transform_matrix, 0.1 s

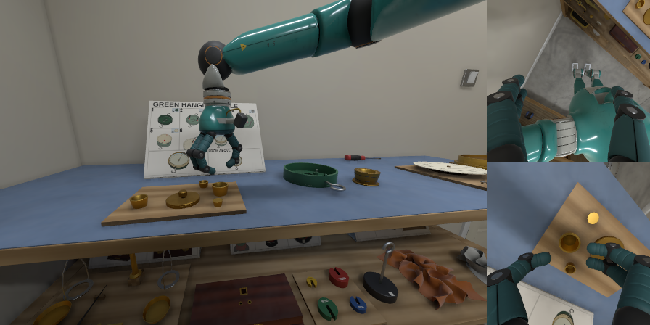R 497 -258 68, 0 0 -100, -17 99 0, 48, tips 0 -33 129, 12 32 131, -12 32 131. L 302 217 398, 0 0 -100, 0 -100 0, 126, tips 0 75 145, 12 -74 147, -12 -74 147. Base. Head -40 13. Camera 171 -60 175, 75 -63 -22, -64 -77 0
right matrix: -0.985 -0.170 0.002 0.497 -0.170 0.985 -0.003 -0.258 -0.001 -0.003 -1.000 0.068; gripper: 0.048; thumb: 0.000 -0.033 0.129; index: 0.012 0.032 0.131; middle: -0.012 0.032 0.131
left matrix: 1.000 0.000 -0.001 0.302 0.000 -1.000 -0.001 0.217 -0.001 0.001 -1.000 0.398; gripper: 0.126; thumb: 0.000 0.075 0.145; index: 0.012 -0.074 0.147; middle: -0.012 -0.074 0.147
base: 0.000 0.000 0.000
head: -0.697 0.227

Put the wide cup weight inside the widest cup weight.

right matrix: -0.985 -0.171 0.002 0.497 -0.171 0.985 -0.003 -0.258 -0.002 -0.003 -1.000 0.061
head: -0.695 0.226
